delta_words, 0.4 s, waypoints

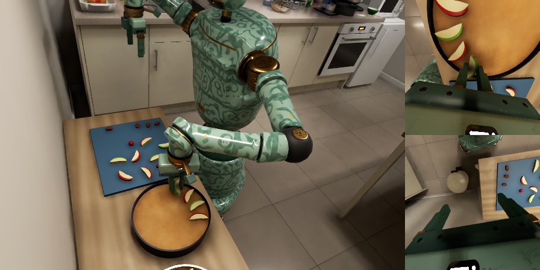R -207 433 987, 0 100 0, 51 0 -86, 110. L 8 638 492, 0 100 0, -99 0 -16, 20. Base. Camera 704, 9 65 76, 99 -14 0

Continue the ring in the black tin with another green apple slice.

R right 0 L left 2 down 14 near 1 tipaway 0 close 2 B500500500
